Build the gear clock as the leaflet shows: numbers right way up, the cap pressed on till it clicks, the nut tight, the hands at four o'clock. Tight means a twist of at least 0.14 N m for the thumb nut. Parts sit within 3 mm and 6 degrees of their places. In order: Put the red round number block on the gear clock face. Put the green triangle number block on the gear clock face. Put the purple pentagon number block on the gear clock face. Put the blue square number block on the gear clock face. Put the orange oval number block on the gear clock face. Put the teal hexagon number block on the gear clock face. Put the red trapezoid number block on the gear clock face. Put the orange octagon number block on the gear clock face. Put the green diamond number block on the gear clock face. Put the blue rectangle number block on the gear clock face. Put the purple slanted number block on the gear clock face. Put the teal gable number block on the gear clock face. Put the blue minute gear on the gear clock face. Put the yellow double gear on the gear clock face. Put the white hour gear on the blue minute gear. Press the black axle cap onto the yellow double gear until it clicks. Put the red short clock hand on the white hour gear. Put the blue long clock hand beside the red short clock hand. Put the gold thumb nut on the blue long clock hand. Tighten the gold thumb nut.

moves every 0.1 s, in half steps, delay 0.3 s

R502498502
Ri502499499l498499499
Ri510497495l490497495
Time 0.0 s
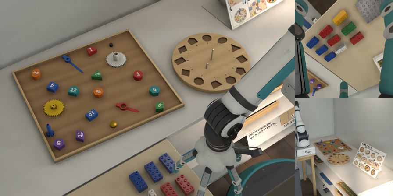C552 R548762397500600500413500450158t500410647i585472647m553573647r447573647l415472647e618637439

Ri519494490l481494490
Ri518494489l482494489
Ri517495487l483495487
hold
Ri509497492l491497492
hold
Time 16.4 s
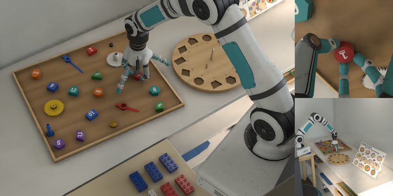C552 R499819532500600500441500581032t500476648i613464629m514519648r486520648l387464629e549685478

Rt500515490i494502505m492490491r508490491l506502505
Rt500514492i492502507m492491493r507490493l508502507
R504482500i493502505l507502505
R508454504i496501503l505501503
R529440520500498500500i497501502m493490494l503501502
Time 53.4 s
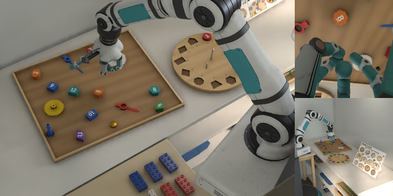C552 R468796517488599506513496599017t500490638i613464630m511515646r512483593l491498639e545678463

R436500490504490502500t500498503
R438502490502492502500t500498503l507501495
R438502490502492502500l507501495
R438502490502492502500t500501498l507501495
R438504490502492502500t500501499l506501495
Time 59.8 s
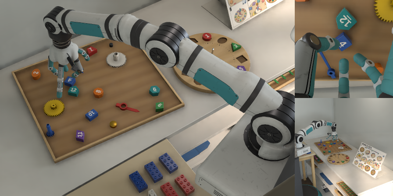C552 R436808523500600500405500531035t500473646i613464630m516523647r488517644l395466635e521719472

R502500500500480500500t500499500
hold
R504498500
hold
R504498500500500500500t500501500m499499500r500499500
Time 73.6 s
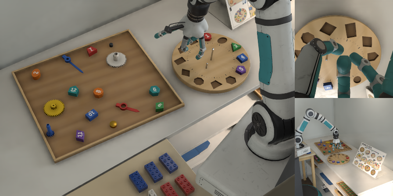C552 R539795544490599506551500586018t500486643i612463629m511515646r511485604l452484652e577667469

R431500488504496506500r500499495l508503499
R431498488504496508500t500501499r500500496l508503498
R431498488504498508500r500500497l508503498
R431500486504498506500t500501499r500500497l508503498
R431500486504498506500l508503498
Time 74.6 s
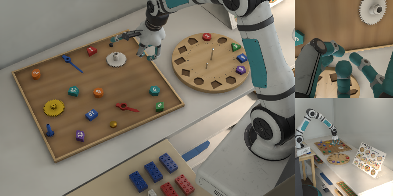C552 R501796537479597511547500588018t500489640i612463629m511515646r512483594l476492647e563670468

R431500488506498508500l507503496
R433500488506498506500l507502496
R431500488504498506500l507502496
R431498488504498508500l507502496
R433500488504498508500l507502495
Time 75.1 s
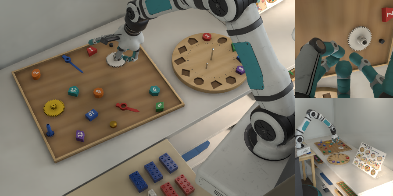C552 R481796534473595515545499589018t500489639i612463629m511515646r512483594l487496642e555674468

R433500488504496506500l507502495
R431500488504496506500l507502495
R431498488506498506500l507501495
R433498488506498506500l507501495
R433500488504498506500t500499501l507501495
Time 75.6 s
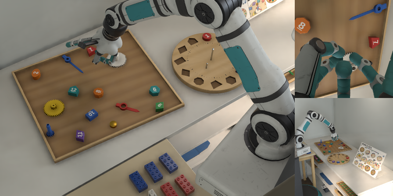C552 R461797531468593517543499590017t500489639i612463629m511515646r512483594l491498639e546680467

R433500488504498506500t500499502
R431500488504498506500t500498503l507501495
R433500488504498506500t500498503l507501495
R433500488504498506500t500499501l507501495
R433502488504498506500t500501498l506501495
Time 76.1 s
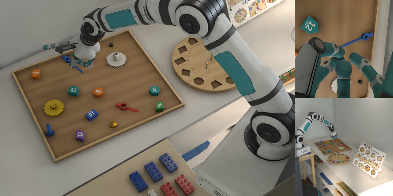C552 R441797528463591520542497591019t500488641i612463629m511515646r512483594l495500636e537687466

R433506488504498506500t500501499l506501494
R436510490504498506500t500501498l506502494
R444512491t500500499l506502494
R454514491502500504500t500500501l505502494
R464518494l505502494
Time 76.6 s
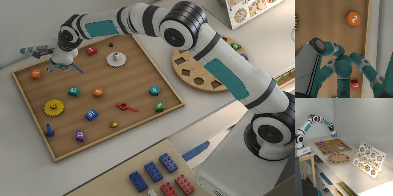C552 R422799524458588522540496592018t500488641i612463629m511515646r512483594l504501628e528698466

R478520497502500504500t500499502l505501494
R490518499t500498502l505501494
R496510500l505501494
Rl504502493
Rt500499501l504502493
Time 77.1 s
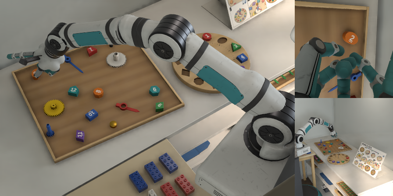C552 R413805523457587523540496592019t500487642i612463629m511515646r513483593l511504620e522707466

Rl504501493
Rl504501493
Rl504501493
R504496500
Rl504502493
R504496500
hold
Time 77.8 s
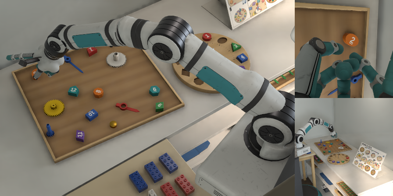C552 R412805523456587523540496592021t500485644i612463629m511515646r513482590l514504615e522708466

Rl504501493
hold
R493500510498504504500
R477504525495510512500
R460512538491518519500
R447520547487522523500
R454532541489518519500
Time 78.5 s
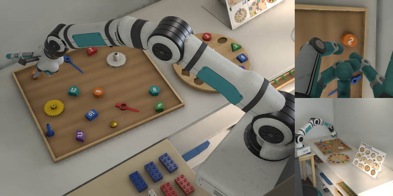C552 R408806527453585523545501589021t500485644i612463629m511515646r513482589l515505614e521711467

R472544526493508512500
R487546511
R498540504
R502526500
R504510500
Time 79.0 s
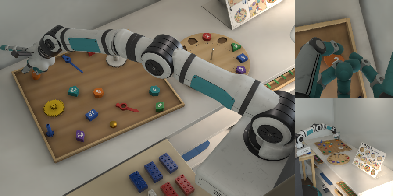C552 R399816534446581522553513584021t500485644i612463629m511515646r513482589l515505614e518734472

R510498499500500498500
R522496495498500494500
R533494490497500490500
R541496488495500488500
R547496487493502484500
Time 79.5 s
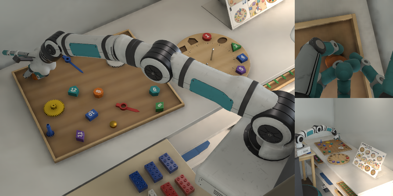C552 R402820533448583522554512584021t500485644i612463629m511515646r513482589l515505614e518734472

R551496485493502482500
R553494485493500482500
R555494485493500482500
R555496483491500481500
R553496483491500481500
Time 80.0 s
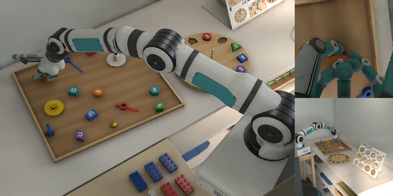C552 R414819530461590517556508583021t500485644i612463629m511515646r513482589l515505614e520723471

R549496485493500482500
R547496487493500482500
R541496488493500484500
R537498490495500488500
R524498493496500492500
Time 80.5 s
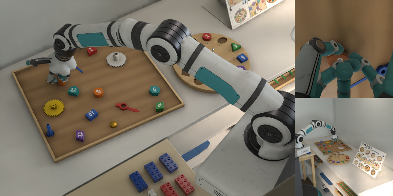C552 R429819525478597510557504582021t500485644i612463629m511515646r513482589l515505614e522715471

R508496496
R500488500498498498500
R500472500500494498500
R502458502500478494500
R502456500501454486500
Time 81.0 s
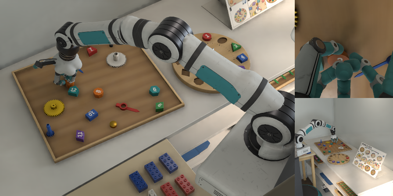C552 R432818524483598508556503583021t500485644i612463629m511515646r513482589l515505614e523714471

R506464500499438480500
R508466498499432480500
R514470501497440484500
R518478499497454488500
R518490499496470492500
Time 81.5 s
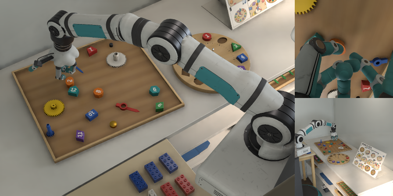C552 R433807524495600503510498599021t500485644i612463629m511515646r513482589l515505614e521717472

R510494499498486496500
R504498500
hold
hold
R504500500500478500500t500494502m502503500r478530554l463488533
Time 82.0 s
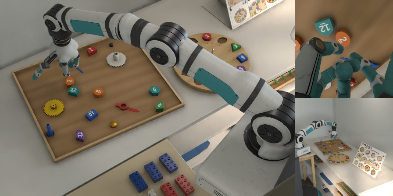C552 R436806524500600500491500600021t500485644i612463629m511515646r513482589l515505614e521720472

R504502500500452500500t500490502m504506500r474536556l402468533
R502504500500430500500t500488502m506508501r477532542l385462511
R502506500500414500500r482525516
R504506498500412500500l460487481
R504506498498416500500t500499500m501501500r494508503l486495490
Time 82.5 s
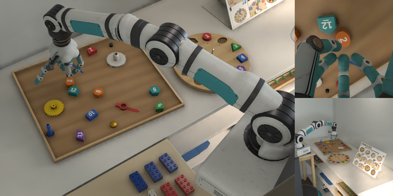C552 R436807524500600501459500591025t500476646i612463629m514520646r493510641l433478653e521720472

R502504500500432500500
R502504500500452500500l495498495
R502500500500474500500l496499496
R504498500l494498494
Rl494498494
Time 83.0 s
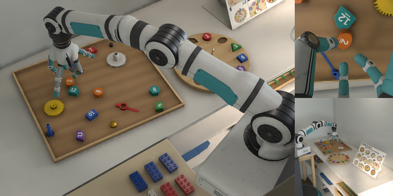C552 R436809524500600500410500544040t500472646i612463629m517523647r483523647l393465634e521721472

hold
R502500500500500502500t500501500m499498499r501499500
R502508500500496502500t500502499m498498499r501499499
R504516500500492500500t500506498i497501503m496495498r503496498l497499497
R504526500500492500500t500499500i501500500m499500500r501500500l495499496
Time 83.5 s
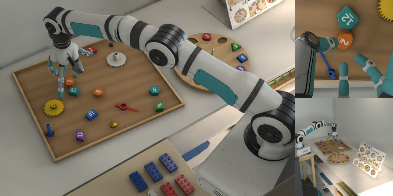C552 R436809524500600500409500541040t500472646i612463629m516522647r483523646l392465634e521721472

R504530500500492500500t500502499i499500501m499498499r502498499l496499497
R504530500500492500500t500498501i501500499m501502501r499501501l495499496
R502526500500492500500t500500501m500499500r499500500
R502516500t500503499i500500499m498497499r501497499l501500500
R504510498t500508497i497501503m496494497r504495498l505501504
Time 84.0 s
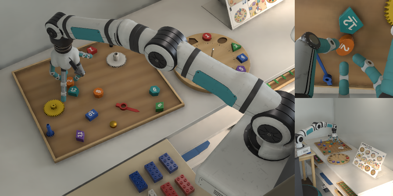C552 R436817524500600500406500533035t500475646i610464632m514520646r485521646l388464630e520725473

Rt500499501i504499496m501502501r500501501l497499497
Rt500496502i504499496m503504502l495498495
Rt500495502i504498496r498503502l493498493
Rt500498501i502499498l496499496
Rt500502500m499498500r501499500
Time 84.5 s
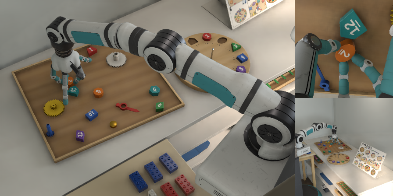C552 R436819524500600500405500532035t500475646i611464631m515521646r485520646l391464632e520727473

Rt500506500m497495500r503496500
hold
Rt500506500m497495500r503496500
Rt500502499m499498499r501499499
Rt500507497i498501502m496495497r503495497l498499498
Rt500512493i494502505m493491494r506491494l501500501
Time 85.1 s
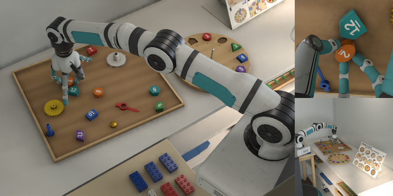C552 R436819524500600500405500532030t500478647i613463629m514518647r487519647l390465632e520727473

Rt500515492m492489493r508489494l504501503
R504492500i494502505l506502504
R508468502i494502505l506502505
R520444505i494502505l506502504
R551440517500506500500i494502504l506502504
